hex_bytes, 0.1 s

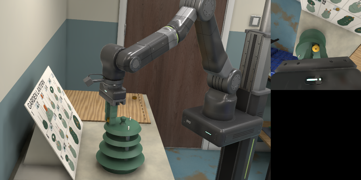R -45 484 1034, 0 100 0, -51 0 86, 24. Base. Camera 1478, 3 34 94, 100 -9 0

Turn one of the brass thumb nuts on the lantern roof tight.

7FD8038018037F9AB1FFF800800800
